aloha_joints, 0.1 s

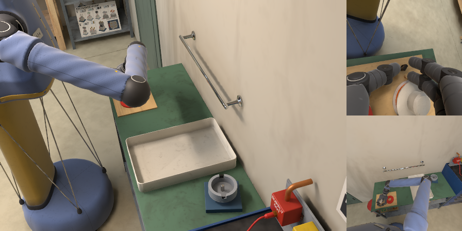R joints 73 20 -101 115 -56 8 87, 397 168 54, -50 39 -77, 3 90 43, 13, tips 0 -18 176, 15 17 178, -15 17 178. Torso joints 727. Base. Camera 784 -1606 1281, -4 77 -64, 100 -1 -7
[1.275, 0.348, -1.755, 2.012, -0.978, 0.145, 1.522, 0.08, 0.000, -0.018, 0.176, 0.015, 0.017, 0.178, -0.015, 0.017, 0.178, 0.727, 0.000, 0.000, 0.000]

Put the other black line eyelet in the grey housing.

[1.258, 0.350, -1.755, 2.020, -0.965, 0.115, 1.544, 0.08, 0.000, -0.018, 0.176, 0.015, 0.017, 0.178, -0.015, 0.016, 0.177, 0.727, 0.000, 0.000, 0.000]
